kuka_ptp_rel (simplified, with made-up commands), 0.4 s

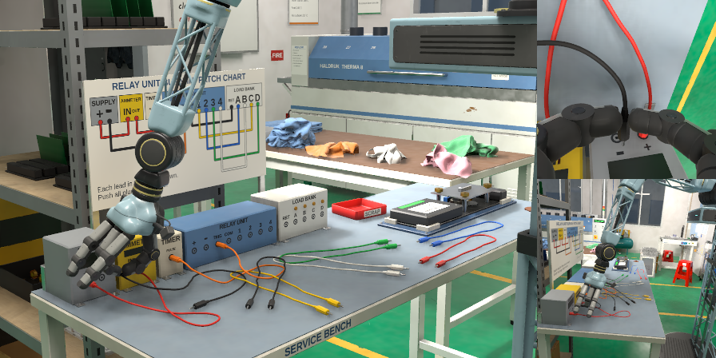R joints -31 78 7 82 -8 1 -59, 683 485 72, 22 27 -94, -18 96 23, 4, tips 0 -16 158, 30 108 171, 0 11 160, -30 95 176. Torso joints 847. Base. Camera -630 1091 571, 78 -59 -21, -61 -79 -1

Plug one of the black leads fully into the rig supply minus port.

PTP_REL {A1 -1.85, A2 1.94, A3 -1.90, A4 -2.21, A5 2.34, A6 -0.30, A7 2.58}
GRIP(0.0)
